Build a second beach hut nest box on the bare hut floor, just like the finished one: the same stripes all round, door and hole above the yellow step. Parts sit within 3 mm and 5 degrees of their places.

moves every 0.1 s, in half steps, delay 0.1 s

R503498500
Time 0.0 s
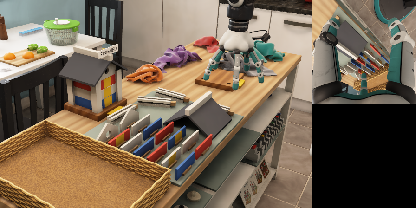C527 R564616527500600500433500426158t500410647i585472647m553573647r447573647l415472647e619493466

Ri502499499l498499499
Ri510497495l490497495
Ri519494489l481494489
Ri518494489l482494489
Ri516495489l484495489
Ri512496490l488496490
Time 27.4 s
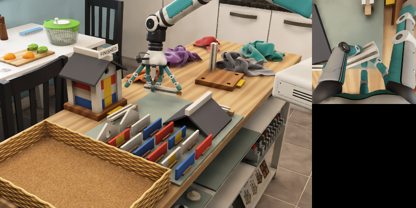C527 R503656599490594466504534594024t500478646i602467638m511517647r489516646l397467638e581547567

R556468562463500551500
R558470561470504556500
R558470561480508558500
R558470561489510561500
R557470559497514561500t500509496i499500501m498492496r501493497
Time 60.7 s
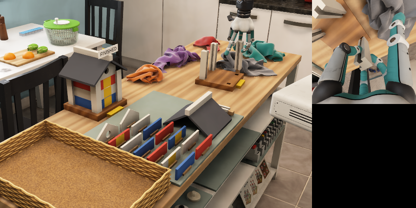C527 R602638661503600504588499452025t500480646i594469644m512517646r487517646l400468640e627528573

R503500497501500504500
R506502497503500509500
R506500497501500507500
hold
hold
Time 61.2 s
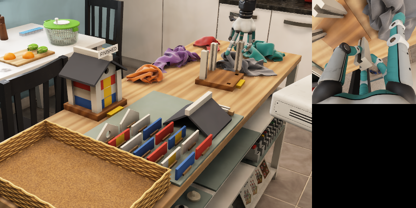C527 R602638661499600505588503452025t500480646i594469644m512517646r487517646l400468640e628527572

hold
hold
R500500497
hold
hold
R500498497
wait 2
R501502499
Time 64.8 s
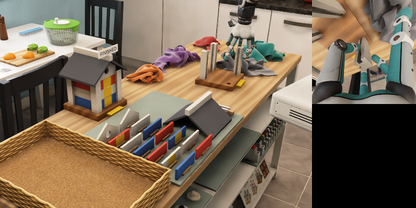C527 R602645661499600505588503452042t500471646i603467638m517524647r483524646l392465634e628530574

Rl494498495
hold
R501496499i504499496
R501488499i502499498
R501476499
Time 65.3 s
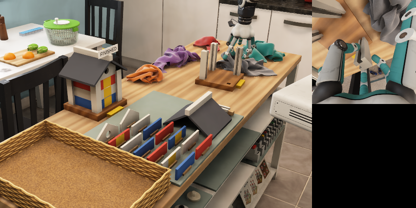C527 R602644661499600504588503452042t500471646i611464631m517524647r482524646l388464630e628529574

R501458499i503499497
R500442497500498500500i501500498
R500438494500494500500
R499442490499488501500i502499498
R495464477500470503500
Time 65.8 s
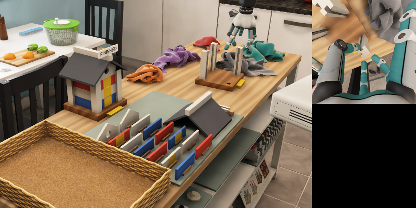C527 R602630660498600504590504456042t500471646i610464632m517524647r482524646l388464630e629524569

R492486463500450503500i504499496
R490496454500440503500i501500499
R487500454501438504500t500501500m499499500
R488504456501438504500t500503500m498497500r502497500
R488506456501438504500t500502499i498500502m498498499r501499500l501500500
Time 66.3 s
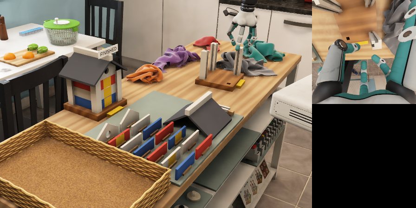C527 R598629648492600503599507514039t500473646i613464629m516522647r483523646l388464630e630519562

R490508454503438506500t500500501i500499500m499499500r500500501l500500499
R490510457503438506500t500501500i500500499m499499500r501499500
R490512457504438504500t500502499i500501500m499498499l500500501
R490514457504438504500t500501500i500500499m500499500r501499500l499499499
R490514457506438506500t500501500i502500498m499499500r501499500l500500501
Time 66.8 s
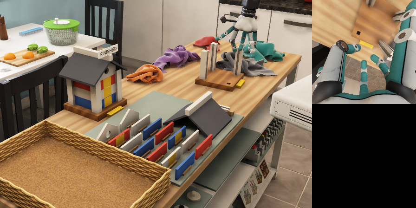C527 R595633638488599501577509563036t500474646i610465632m515520646r484522646l388464630e631515556

R490512457506440506500t500502500i501500499m499499500r501498500l503501503
R490514457507440504500t500500501i504499496m500501500r501499500l499500500
R490514457507438504500
R490514457507438504500i504498496
R490512457508438506500
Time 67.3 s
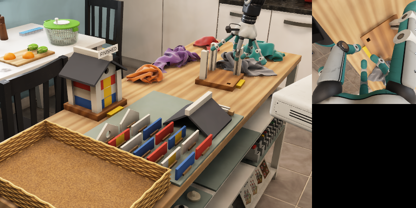C527 R592637626484599498530506595035t500474647i609465633m515521646r485521646l388464630e631513552

R490512457508438506500
R490514457508440506500i504499496
R490514457510440504500
R490514457510438504500
R490514457511438506500
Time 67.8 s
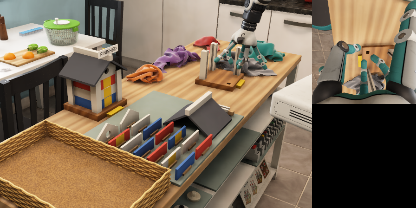C527 R588641614480598496466497594036t500474647i610464632m515521646r485521646l389464631e631511548

R490514457511440506500
R490512457511440506500
R490512457511440506500
R490514457511440506500
R490514457513438505500
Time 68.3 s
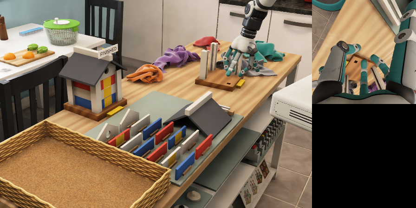C527 R585646602477597495421485560036t500474647i610464632m515521646r485521646l389464631e630510544

R490514457513438505500
R490512457513440505500
R490512457513440505500
R490514457513440505500
R490514457513440505500
